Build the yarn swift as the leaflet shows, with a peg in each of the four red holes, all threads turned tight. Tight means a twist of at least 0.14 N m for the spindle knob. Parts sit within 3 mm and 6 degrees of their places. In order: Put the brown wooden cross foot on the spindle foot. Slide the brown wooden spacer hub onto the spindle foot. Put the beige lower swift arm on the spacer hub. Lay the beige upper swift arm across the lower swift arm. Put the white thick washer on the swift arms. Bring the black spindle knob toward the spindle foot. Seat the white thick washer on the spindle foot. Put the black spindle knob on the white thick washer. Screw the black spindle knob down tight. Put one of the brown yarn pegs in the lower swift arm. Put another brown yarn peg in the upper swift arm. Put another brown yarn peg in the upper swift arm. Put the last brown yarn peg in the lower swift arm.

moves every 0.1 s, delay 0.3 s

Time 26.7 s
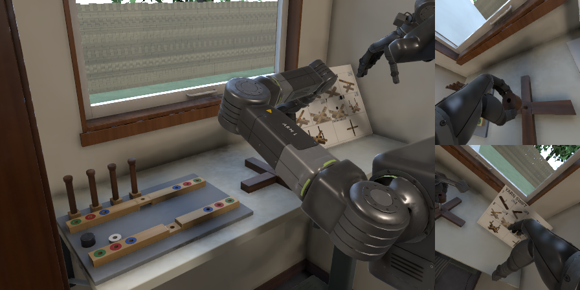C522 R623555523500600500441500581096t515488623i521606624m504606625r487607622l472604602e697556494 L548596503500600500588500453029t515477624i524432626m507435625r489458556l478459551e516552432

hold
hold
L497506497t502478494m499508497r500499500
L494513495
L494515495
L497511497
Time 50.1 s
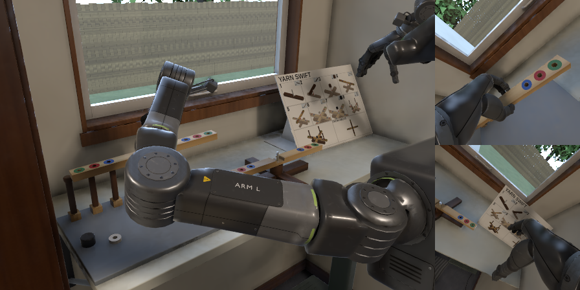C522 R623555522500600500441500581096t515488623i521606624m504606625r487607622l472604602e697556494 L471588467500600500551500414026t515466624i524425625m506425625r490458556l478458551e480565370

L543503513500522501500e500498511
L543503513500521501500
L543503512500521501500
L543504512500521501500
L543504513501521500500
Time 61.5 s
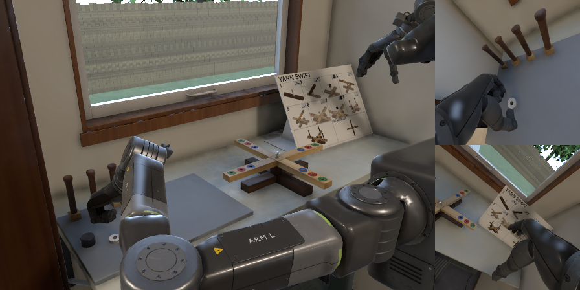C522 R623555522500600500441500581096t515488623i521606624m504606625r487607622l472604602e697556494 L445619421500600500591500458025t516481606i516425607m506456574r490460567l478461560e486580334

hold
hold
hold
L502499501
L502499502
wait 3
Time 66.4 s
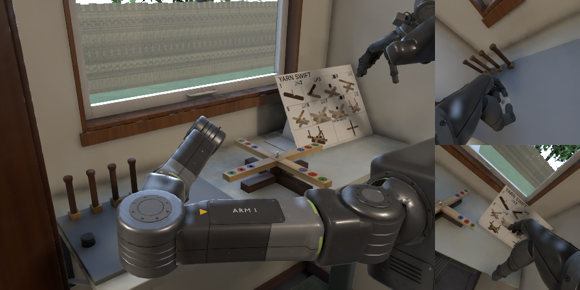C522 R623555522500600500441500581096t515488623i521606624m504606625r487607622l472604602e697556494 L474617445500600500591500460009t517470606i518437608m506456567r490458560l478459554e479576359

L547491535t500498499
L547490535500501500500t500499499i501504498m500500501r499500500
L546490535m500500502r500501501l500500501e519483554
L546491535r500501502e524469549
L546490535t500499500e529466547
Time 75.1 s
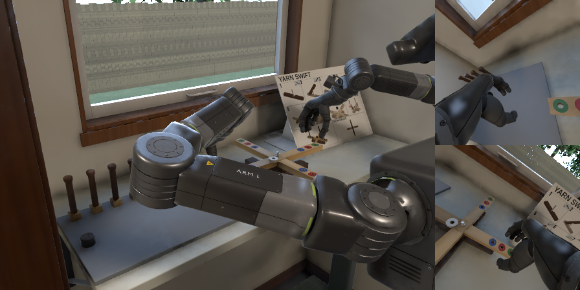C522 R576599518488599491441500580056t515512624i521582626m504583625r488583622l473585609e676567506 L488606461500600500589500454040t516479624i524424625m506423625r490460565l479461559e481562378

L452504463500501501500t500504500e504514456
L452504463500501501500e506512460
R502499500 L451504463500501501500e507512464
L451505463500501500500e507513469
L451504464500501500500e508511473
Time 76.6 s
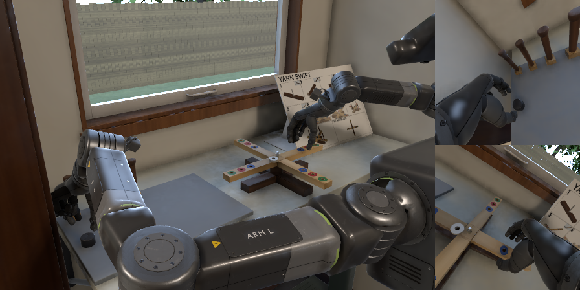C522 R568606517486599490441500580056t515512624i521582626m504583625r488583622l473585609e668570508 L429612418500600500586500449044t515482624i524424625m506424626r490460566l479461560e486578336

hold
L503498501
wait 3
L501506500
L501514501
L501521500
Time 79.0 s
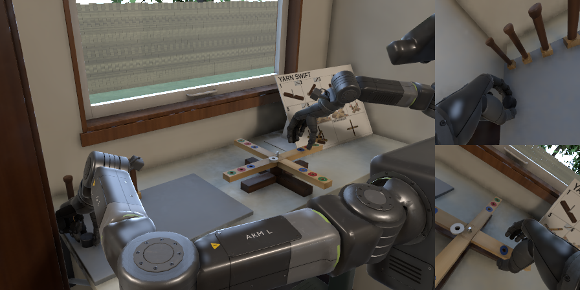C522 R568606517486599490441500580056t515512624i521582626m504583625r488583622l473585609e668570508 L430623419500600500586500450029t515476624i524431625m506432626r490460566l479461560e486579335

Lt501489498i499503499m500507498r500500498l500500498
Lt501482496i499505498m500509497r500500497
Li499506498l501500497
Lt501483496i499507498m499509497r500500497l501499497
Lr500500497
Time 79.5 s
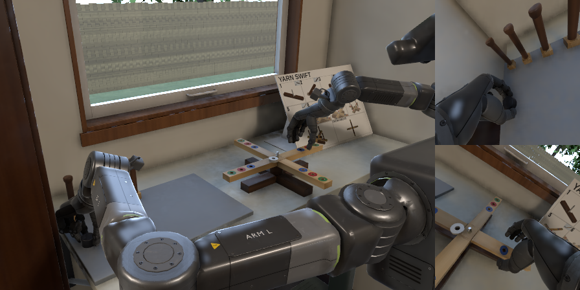C522 R568606517486599490441500580056t515512624i521582626m504583625r488583622l473585609e668570508 L430623419500600500586500450026t515476625i524435625m506434626r490460566l479461560e486579335

Lt501483495l500500498
Li499508498r500500497l500500498
Lt501482495m500510497l500500498
R502504501500499500500 L502491500m500510496r499500497l500499498
R503513503 L504480501t501482495l500499498
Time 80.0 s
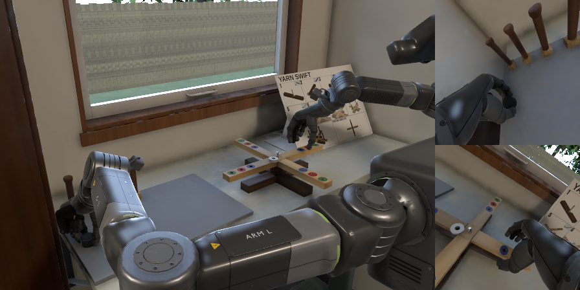C522 R568606517486599490441500580056t515512624i521582626m504583625r488583622l473585609e668570508 L430623419500600500586500450024t515474625i523435625m506434626r491460562l479460556e486579335

R504523504500499501500 L514474509501498500500t501481495i499509498r500499498l500499498
R503529503500499501500 L530478521500494500500t501481494l500499498
R502532501e503514501 L543485530500490500500t501480494i499509497m500511496r500499499
R501531500e501512501 L549489535500489500500t501478494i499510497r499499499l500499499e491488525
R501526499e501510500 L550491535500489500500r499499499
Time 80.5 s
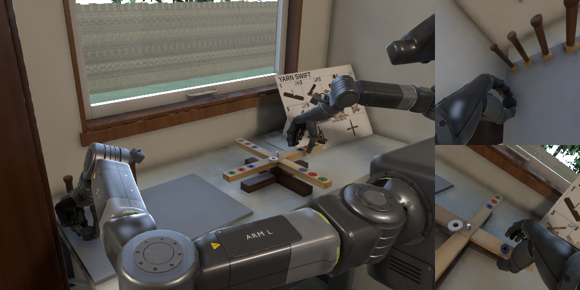C522 R569610518486599490440500580056t515512624i521582626m504583625r488583622l473585609e670573508 L432618420500600500587500450024t515474624i523435625m506434626r490460558l478459552e486579336

R501518499 L549490534500489500500t501478493r500499499
R501511499t500505500i500495500m500495500r500495500l500495500 L550492533499489500500r500498499
L550492533499489500500
R501500500i500495500m500495500r500495500l500495500 L549491534500489500500
Rt500504500i500495500m500495500r500495500l500495500 L549491535500489499500
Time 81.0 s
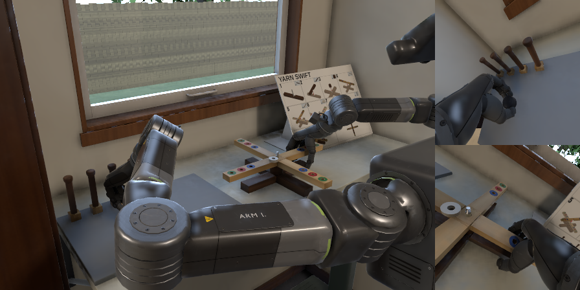C522 R569624518486598490439500579056t515512624i521582626m504583625r488583622l473585609e670579508 L454613436500600500594500466024t515474625i524436625m506434626r490458556l478458551e482572348

Rt500504500i500495500m500495500r500495500l500495500 L549491534500490499500
Rt500504500i500494500m500495500r500495500l500495500 L549490534500490500500e506483559
Rt500504500i500494500m500495500r500495500l500495500 L550491534500489500500e513477558
Rt500504500i500494500m500495500r500495500l500495500 L549491534500489500500e521467558
Rt500505500i500499500m500495500r500495500l500495500 L549491534500489500500e528461555
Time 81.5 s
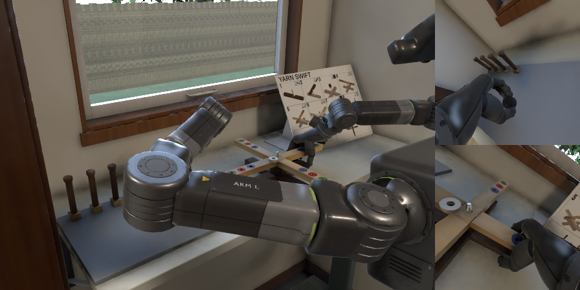C522 R569626518486598489439500579042t515518625i521574626m504575625r488575622l473577609e670580508 L477609453500600500599500484024t515473624i524435625m506434626r490457556l478458551e480566372

Rt500500499m500495500r500495500l500495500 L549491534500489500500e537458555
Rt501512497i500492498m500497499r500498499l500495500 L549490533500489500500e543459551
Rt502526492i500485496m500494497r500496499 L549491533500490499500e546468549
Rt503537487i499481494m500492496r500495499 L548491533500490499500e550473546
Rt503535488r500496499 L548492533500489500500e549485544
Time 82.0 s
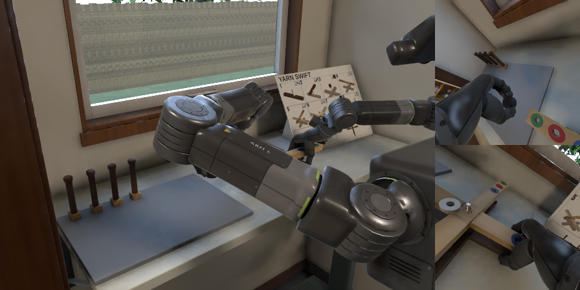C522 R569626519486598489439500579034t515521625i521570626m504569626r488569622l473569609e670580509 L501605470500600500600500503024t515473624i524435625m506434626r490457556l478458551e491550400

Ri499481494m500491497r501495499l500499500 L548491533501489500500e547495542
L549492533501489500500e546505541
L548491533500490500500e546513540
L547491532500490500500e544524540
L541493528500491499500t503479493m499512495e542524534
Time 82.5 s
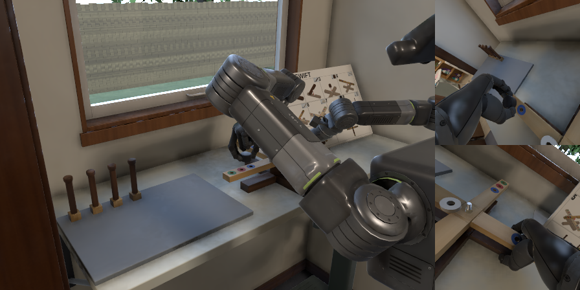C522 R569626518486598489439500579030t515523624i521568625m504569625r487568622l473566609e670580509 L525602486500600500598500521024t515473624i524435625m506434626r490457556l478458551e515539423

L532495521501493499500e538515524
L519496512501496500500e529505514
L508497505501498500500
hold
hold
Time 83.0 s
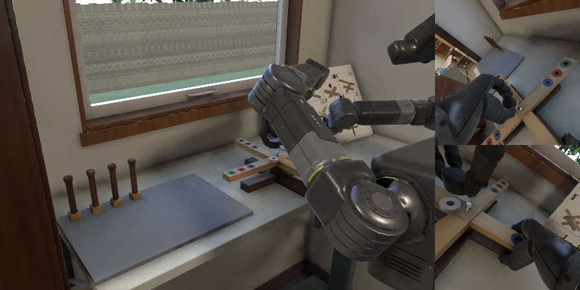C522 R569626519486598489439500579030t515523624i521568625m504569625r488568622l473565609e670580508 L546598501500600499593500537024t516474624i524435625m506435626r490457556l478458551e536547440

hold
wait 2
L499499498t501479494m500511496
R499498499 L498499497
hold
L499499498
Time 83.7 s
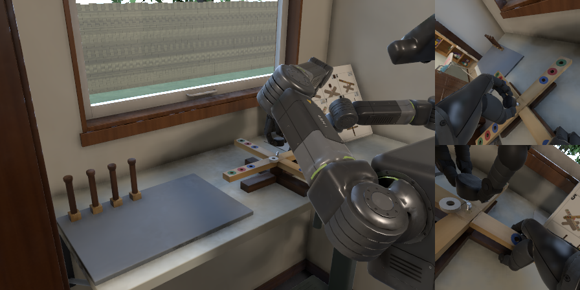C522 R569626518486598489439500579030t515523624i521568625m504569625r488568622l473565609e670580508 L548598503500600500592500538024t516474624i524435625m506435625r490457556l478458551e540547441

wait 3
R499499499
hold
Lt500478494
hold
L499501498
L498508498
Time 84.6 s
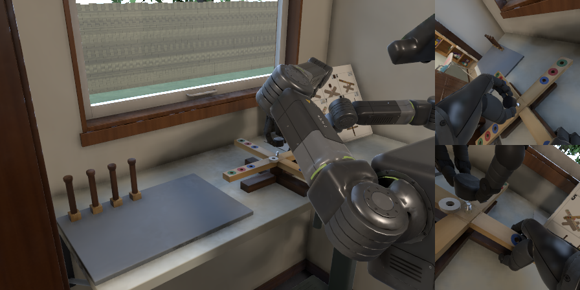C522 R569626519486598489439500579030t515523624i521568625m504569625r488568622l473565609e670580508 L548598503500600500592500538024t516474624i524435625m506435625r490457556l478458551e539547441

L497513499e495512504
L497514499e494514504
L498511498e495512504
L500507498
L501504498
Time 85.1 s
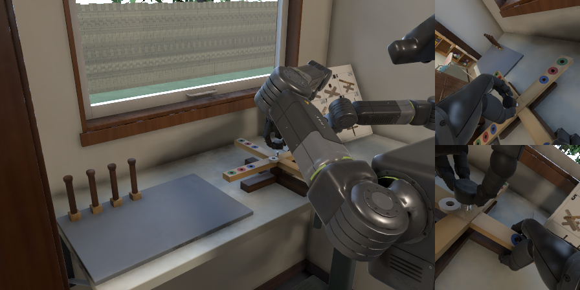C522 R569626519486598489439500579030t515523624i521568625m504569625r488568622l473565609e670580509 L548601503500600500592500538024t515474624i524436625m506434626r490457556l478458551e538549441

hold
Rt502534488m501491497r500494498
hold
hold
L500496498
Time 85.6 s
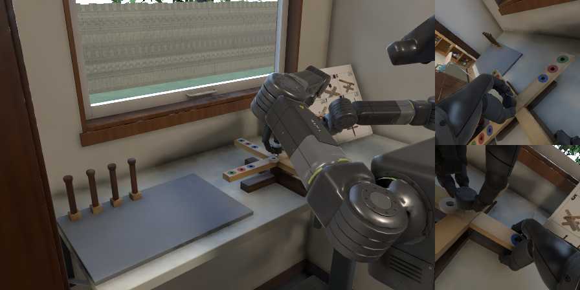C522 R569626519486598489439500579030t515523624i521568625m504569625r488568622l473565609e670580509 L547604503500600500592500538024t515473624i524435625m506435626r490457556l478458551e536551442

L500489498e506491499
L500483499e509487498
L501482499e510488499
L501489498
L499495498
hold
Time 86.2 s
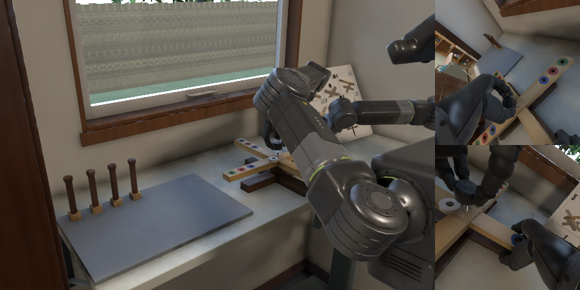C522 R569626519486598489439500579030t515523624i521568625m504569625r487568622l473565609e670580508 L547600503500600500592500538024t515474624i524436625m506434626r490457556l478458551e537549441

Lt502478493i498511496
hold
hold
hold
hold
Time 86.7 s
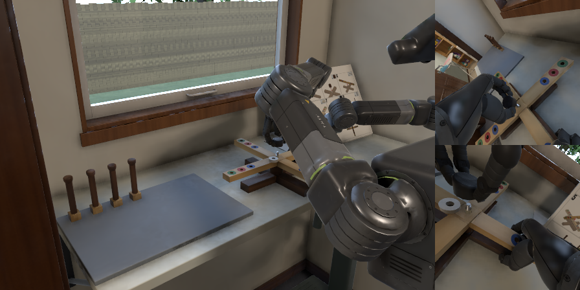C522 R569626519486598489439500579030t515523624i521568625m504569625r487568622l473565609e670580508 L547598503500600500592500538024t515474624i524436625m506435626r490457556l478458551e538547441

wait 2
L500506499
L500513499
L499515499e497513506
L499511499e496512504
L500508498e498509504
L501505498e499506502
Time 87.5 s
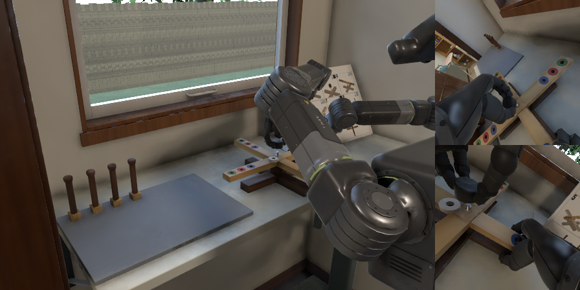C522 R569626519486598489439500579030t515523624i521568625m504569625r487568622l473565609e670580508 L547601503500600500592500538024t515474624i524436625m506435626r490457556l478458551e538548441

L500504498
hold
hold
L501496498
L501488498e506492499
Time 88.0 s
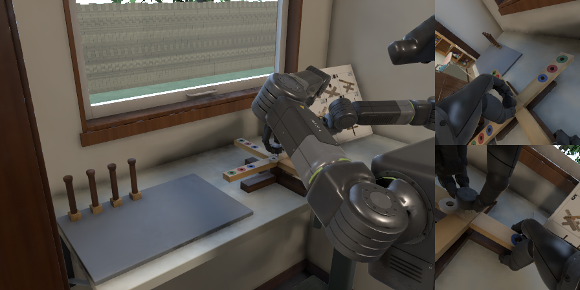C522 R569626519486598489439500579030t515523624i521568625m504569625r487568622l473565609e670580509 L547604503500600500592500538023t515473624i524435625m506435625r490457556l478458551e536552442

L500483499e509487498
L500482499e509487497
L500489498
hold
hold
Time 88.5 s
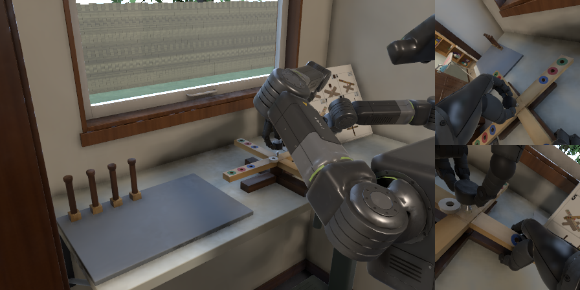C522 R569626519486598489439500579030t515523624i521568625m504569625r487568622l473565609e670580509 L547600503500600500592500538024t515474624i524436625m506435625r490457556l478458551e538549441

hold
hold
Lt503478493i498510497
hold
hold
hold
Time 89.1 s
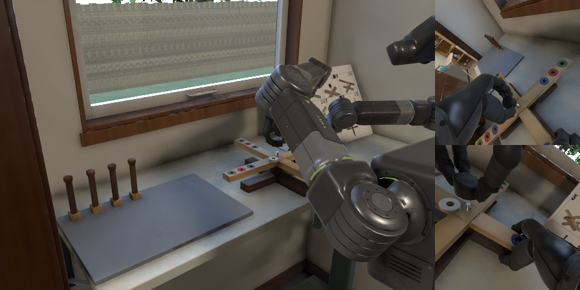C522 R569626519486598489439500579030t515523624i521568625m504569625r487568622l473565609e670580509 L547598503500600500592500538024t515474624i524436625m506435625r490457556l478458551e539547441

hold
L499506499
L499513499e497510504
L499515499e496514506
L499511498e496512505
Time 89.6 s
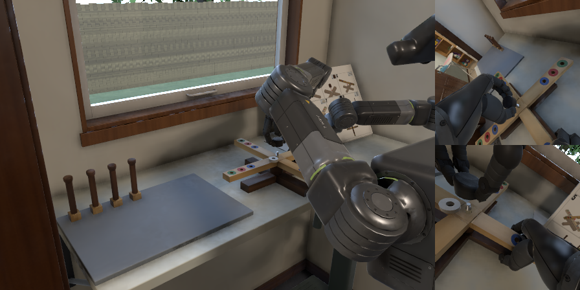C522 R569626519486598489439500579030t515523624i521568625m504569625r487568622l473565609e670580509 L547598503500600500592500538024t516473624i523435625m506435625r490457556l478458551e539547441

L500508498
L500505498
L500503498
hold
Lt501479494m500511496
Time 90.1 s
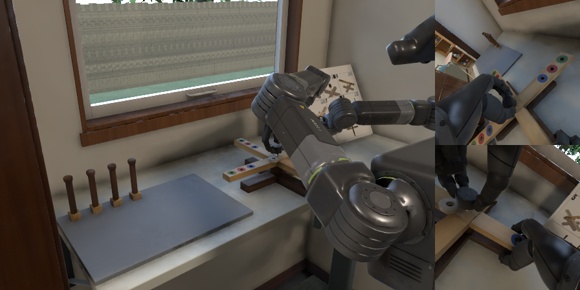C522 R569626519486598489439500579030t515523624i521568625m504569625r487568622l473565609e670580509 L547604503500600500592500538024t516473624i523435625m506435625r490457556l478458551e536551442

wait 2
L501496499
L501488499e507492499
L500483498500500501500e509487498
L500482498e508488497
L500488498e506494500
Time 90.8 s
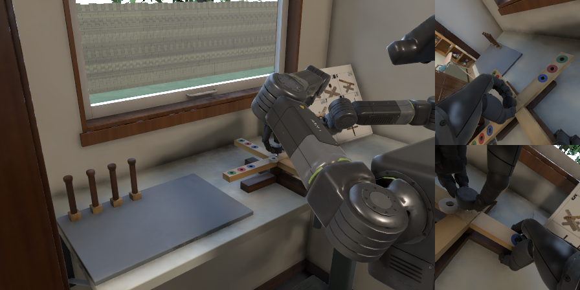C522 R569626519486598489439500579030t515523624i521568625m504569625r487568622l473565609e670580509 L547603503501600500592500538024t516474624i523435625m506435625r490457556l478458551e536551442

Lt500478493
Rt503534488
hold
hold
hold
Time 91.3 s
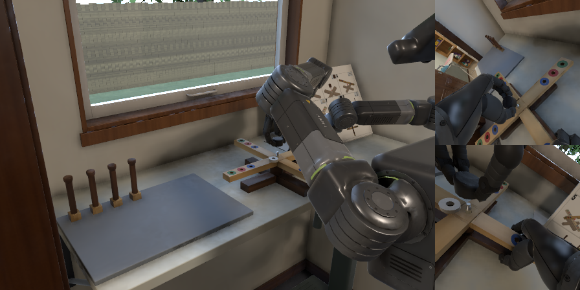C522 R569626519486598489439500579030t515523624i521568625m504569625r487568622l473565609e670580508 L547598503500600500592501538024t515474624i523435625m506435625r490457556l478458551e539547441

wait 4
L499506498
L499513499
L499515499e494515504
L499511499e496512504
L500508498e498508503
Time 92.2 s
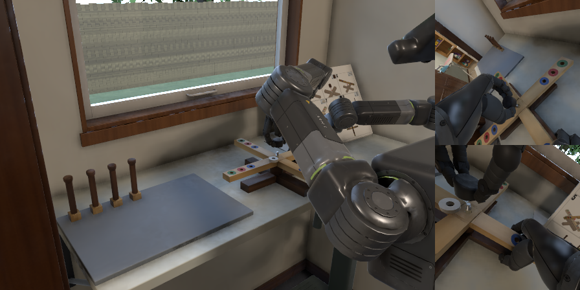C522 R569626519486598489439500579030t515523624i521568625m504569625r487568622l473565609e670580508 L547600503499600500592501538024t515473624i523435625m506435626r490457556l478458551e539547441

L500505498e499504501
hold
L500503498
hold
hold
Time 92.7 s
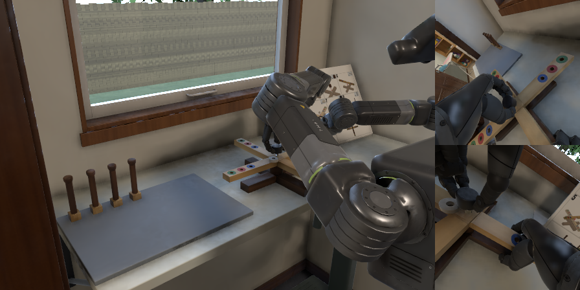C522 R569626519486598489439500579030t515523624i521568625m504569625r487568622l473565609e670580509 L547604503499600500592501538023t515473624i523435625m506435625r490457556l478458551e537551442

L500495498
L500488498e505492498
L500483498e507488497
L500483498e508488498
L500489498e505493498
L500494498
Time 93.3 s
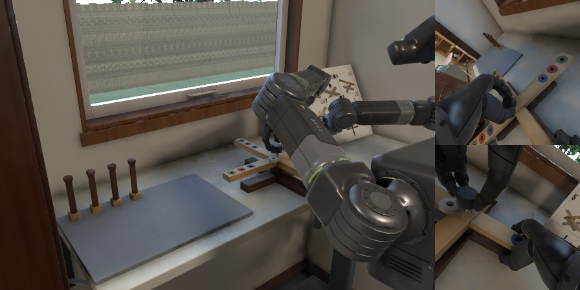C522 R569626519486598489439500579030t515523624i521568625m504569625r487568622l473565609e670580509 L547603503500600500592500538024t515473624i523435625m506435626r490457556l478458551e537551442

hold
hold
hold
hold
hold
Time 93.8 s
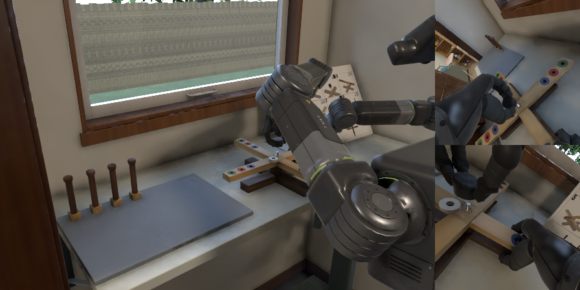C522 R569626519486598489439500579030t515523624i521568625m504569625r487568622l473565609e670580509 L547598503500600500592500538024t515473624i523435625m506435626r490457556l478458551e539547441

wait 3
L499506499
L499513500e497511504
L499515500e496515506
L499512499500499499500
L500508498
L500505498
L500503498
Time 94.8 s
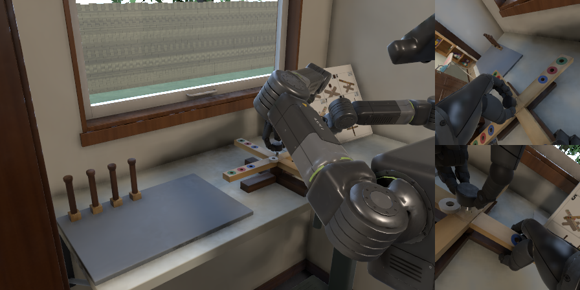C522 R569626519486598489439500579030t515523624i521568625m504569625r487568622l473565609e670580508 L547602503499600500592501538024t515473624i523435625m506434626r490457556l478458551e538550442

L500503498
hold
hold
L501495498
L501488498
L500483498e507488497
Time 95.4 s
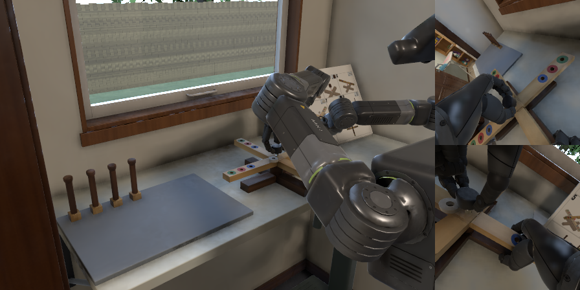C522 R569626519486598489439500579030t515523624i521568625m504569625r487568622l473565609e670580509 L547604503500600500592500539023t515473624i523435625m506435625r490457556l478458551e537552442

L499483498e508487497
L500488498
hold
hold
hold
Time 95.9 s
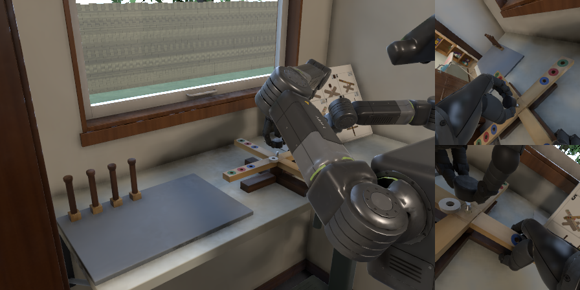C522 R569626519486598489439500579030t515523624i521568625m504569625r487568622l473565609e670580509 L547599503500600500592500539024t515473624i523435625m506435626r490457556l478458551e538548441

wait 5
L499507499
L499513499e497510504
L499515499e495513504
L499511499
L499508498
L500506497
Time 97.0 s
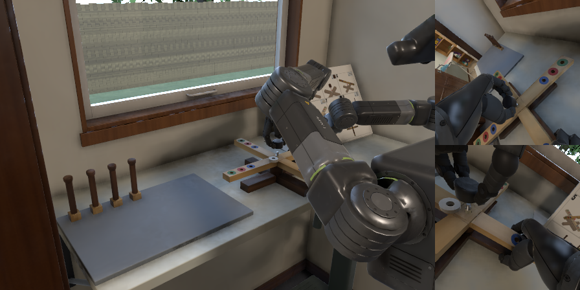C522 R569626519486598489439500579030t515523624i521568625m504569625r487568622l473565609e670580509 L547601503500600500592500539024t515473624i523435625m506435626r490457556l478458551e538549441

L500503497500501500500
L500503498
hold
hold
hold
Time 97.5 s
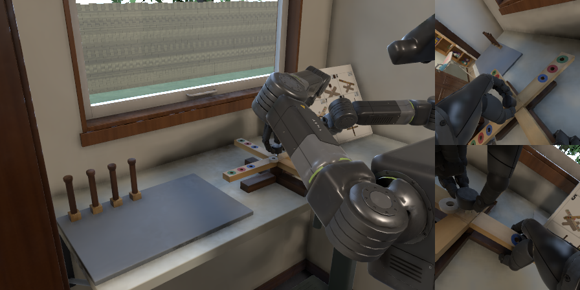C522 R569626519486598489439500579030t515523624i521568625m504569625r487568622l473565609e670580509 L547604503500600500592500539023t515473624i523435625m506435625r490457556l478458551e537551442

L500496498
L500488498
L500483498e507489498
L501482498e508488497
Rt504534488m500492498r501493498 L501488498e506492498
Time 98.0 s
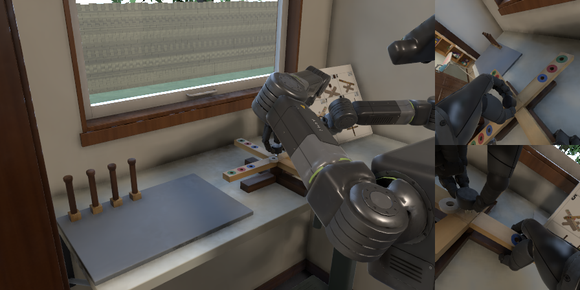C522 R569626519486598489439500579030t515523624i521568625m504569625r487568622l473565609e670580509 L547604503500600500592500538024t515473624i523435625m506435626r490457556l478458551e537551442

hold
Lt502479494i499510497m500512495
hold
hold
L489501492500504500500e483502495
